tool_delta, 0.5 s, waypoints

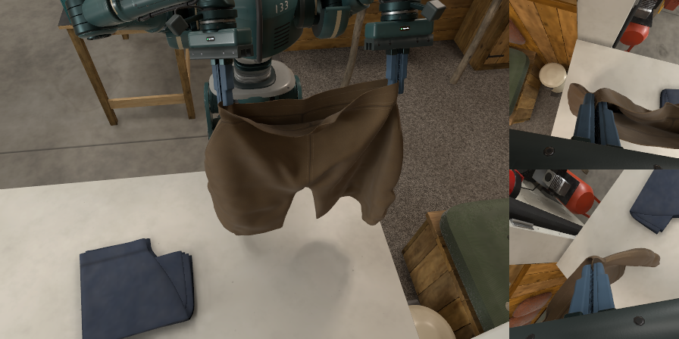R -54 499 515, 7 82 -57, -82 37 43, 2. L 271 503 550, 8 82 -57, -99 1 -12, 3. Base. Camera 1086, 0 82 58, 100 0 0

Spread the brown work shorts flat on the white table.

R524486489499499500498 L528496489501500501503 B500500500
